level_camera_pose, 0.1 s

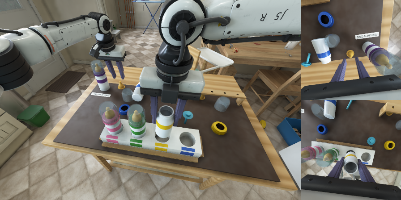R 45 300 208, 0 100 0, 99 0 -16, 52. L -170 360 531, 4 98 19, -99 1 16, 36. Base. Head 0 46. Camera 1308, 0 72 70, 100 0 0
R511575302500600500599500484052 L457590383504598519401501516036 B500500500 E500500

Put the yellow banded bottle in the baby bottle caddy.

R511577302500600500599500484040
